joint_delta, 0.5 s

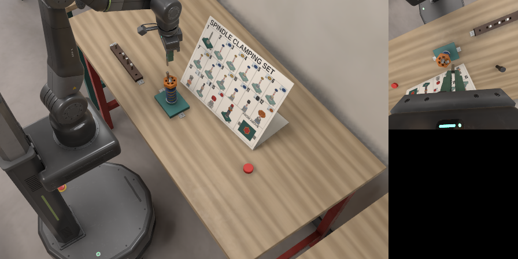R joints -6 18 97 0 64 21, 454 -26 1077, 0 0 -100, 27 96 0, 7. Torso joints 499. Base. Camera -72 -977 2249, 30 46 -83, 83 -55 0

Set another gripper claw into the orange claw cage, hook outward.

R565527499494473585493 B500500500
